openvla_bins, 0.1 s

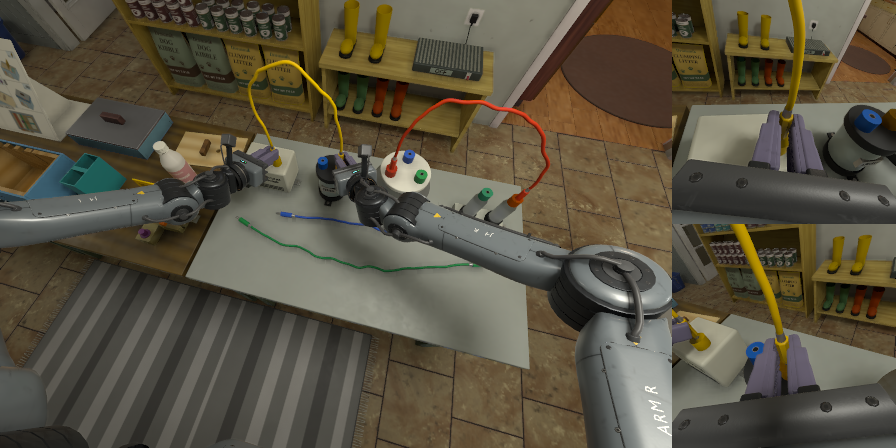R 16 -171 702, -30 -64 71, 95 -29 14, 14. L -179 -195 732, 46 -57 68, 87 44 -22, 14. Base. Camera 737, 0 -43 -91

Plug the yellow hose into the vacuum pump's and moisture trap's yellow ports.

129 132 133 126 130 127 0 127 133 132 125 126 130 0 128 128 128
